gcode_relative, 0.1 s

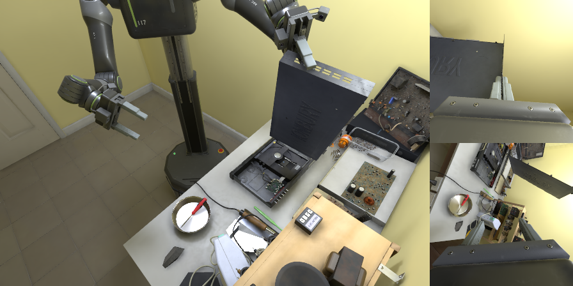R 611 -17 406, 26 81 -52, -4 55 83, 77. L 653 441 586, 92 16 -35, 37 -9 92, 2. Camera 1127 253 846, -70 -6 -72, 0 100 -9

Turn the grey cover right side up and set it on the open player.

T1 G91 G1 X1.2 Y3.4 Z5.1 A2.1 B8.3 C-4.7 S76.9
T2 G91 G1 X3.8 Y-13.6 Z-1.6 A-3.6 B0.4 C1.9 S0.0
